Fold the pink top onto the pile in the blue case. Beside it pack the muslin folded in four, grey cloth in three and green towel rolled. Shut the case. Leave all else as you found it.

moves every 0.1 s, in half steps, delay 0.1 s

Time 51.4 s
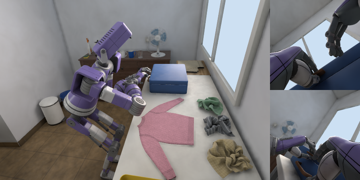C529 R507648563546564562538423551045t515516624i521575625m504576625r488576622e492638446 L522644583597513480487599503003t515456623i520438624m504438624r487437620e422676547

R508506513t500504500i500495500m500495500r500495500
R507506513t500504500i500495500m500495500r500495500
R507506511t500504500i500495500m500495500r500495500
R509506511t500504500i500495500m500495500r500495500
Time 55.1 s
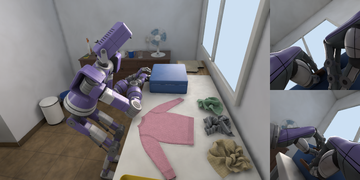C529 R514655575548561563536421549000t513538624i522547624m504550626r488547622e484650456 L522644583597514480487599503003t516456623i521438624m504437624r488437621e422676547

hold
Rt501504498
R500502500
Ri500501500
R502500501i500501500
R504496501499500502500
R505496504 Lt502481491r499500501
R505498504i500503501m500500499r500504500
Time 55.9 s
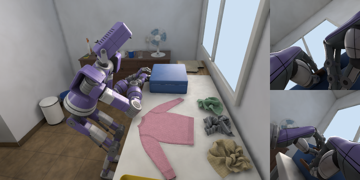C529 R514655575547562563537421550000t513538624i521546624m504549625r488547622e485649457 L522644583597514480487599503003t516456623i521438624m504437624r488437621e422676547

R505500504i500501500m500499500r500500499 Li499507498r500502499
Rt501508498i500499499m500498500r500499500 Lr500503499
hold
Rm500499499
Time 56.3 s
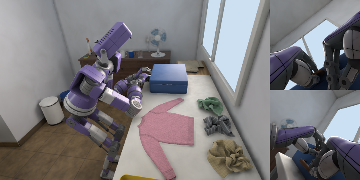C529 R515655575547562563537422550000t514538624i522546624m504548625r488547622e485649457 L522644583597514480487599503003t515456623i521438624m504437624r487438621e422677547

Ri500499499
R502504501
R502506501t501509498
R502508501t502509498i499498499
R502510501
R504512501
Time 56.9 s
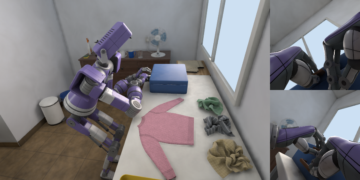C529 R515655575547562563537421549000t513539624i521546624m504549625r488547622e484650457 L523644583597514480487599503003t515456623i521438624m504437624r487438621e422677547

R504516501
R504518501t503509498i499497499
R504520501
R503522503499500502500r500499499
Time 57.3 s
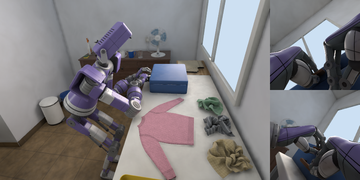C529 R515656575548561563536421549000t513540624i521547625m503551626r488547622e483650457 L522644583597514480487599503004t515456623i521438624m504437624r487438621e422676547

R502500501 L500498500
R503500503499500502500
R503500503
hold
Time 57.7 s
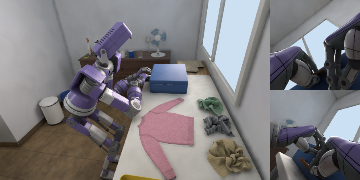C529 R515655575547561563536421549000t513540624i521548625m503551626r488546621e483650457 L523644583597514480487599503004t515456623i521438624m504437624r487438621e422677547

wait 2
R504504501499500502500
R502506501
R502508501
R502512501
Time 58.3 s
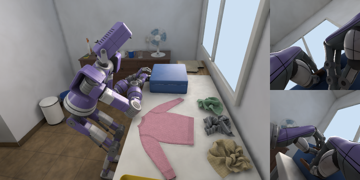C529 R515655575547561563537421549000t513540624i521548625m503551626r488546621e484650457 L523644583597514480487599503004t515456623i521438624m504437624r487438621e422677547

R500512500
R500512500
R502512501
Lt504480491i500508498r500501500
hold
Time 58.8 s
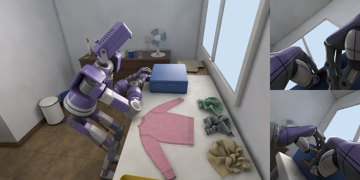C529 R515656575547561564537421549000t513541624i521548625m503552626r488546621e483651457 L523644583597514480487599503004t515457623i521439624m504437624r487438622e422677547

hold
L500496500t504474486i500512495m500504498r501503499
L501494498t505472485i500513495m500505498e488498511
L501490498t505471484i499513495m501506498e483496516
Ri500494498 L499488497t505470484m501505499e482496517
L499486497m500504499e487498515
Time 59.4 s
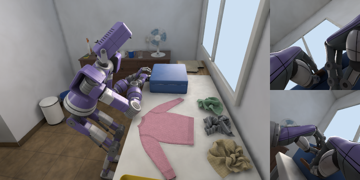C529 R515656575547561564537421549000t513541624i521548625m503552626r488546621e483651457 L523643583597514481486599503003t516457624i520440623m504439623r488439621e420676550

L499486497r500501500e486498517
L501486498e486496517
L501494498e485494514
L501496498e485496514
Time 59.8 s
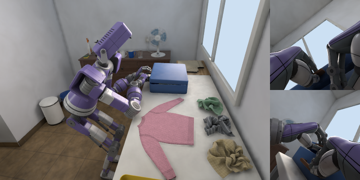C529 R515656575547561564537421549000t513541624i522548625m503552626r488546621e483651457 L523641583597514481487599503002t515455623i520438624m504437624r488437622e418675553

L501494498e487496515
Le491498510
hold
hold
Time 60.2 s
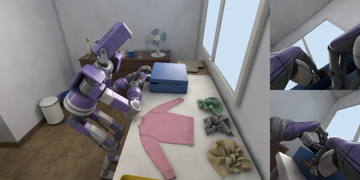C529 R515656575547561564537421549000t513541624i522548625m503553626r488546621e483651457 L523640583597513481487599503002t515455623i520438624m504437624r488437622e416675555

Lt505475487e505502489
Lt504477488i500512496m501505498e522508471
Lt504478489i500511496e536510457
Lt504479490m500504499e545510451
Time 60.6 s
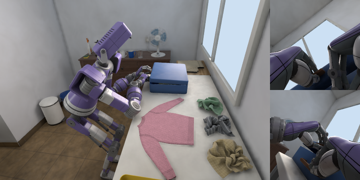C529 R515656575547561564537421549000t513541624i522548625m503552626r488546621e483651457 L523640583597513481487599503003t515456623i520438624m504437624r488437622e421676550

R495500496t502503498i499498499m501497498r500503501 L501496498t504480491i500510497
R484482484t502492500i501510501m500509500r499512501 L502486501r500502500
R474460469494502505500t502481501i501521501m500516500r499521501e523472474 L502478501t504480491
R467446452488506511500t501479501i501521501m500521500r500521500e537452468 L504474501499500502500
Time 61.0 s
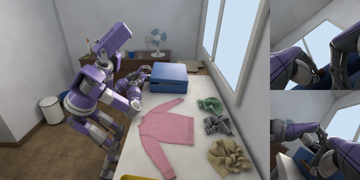C529 R512652572547563562538422550011t515533624i522558626m503560626r487558622e485649454 L523637583597514480487599503003t516456623i520438624m504437624r488437622e424677548

R465448439483506514500t500486500i499517499r501513500e536446465 L504474501t503481491i500509497
R463454432481506515500r501509500e530452463 L504472499
R468458429481508515500r500505500e525454466 L506468500499500502500r500503499
R470462428481508513500e521456467 L509464499500500506500
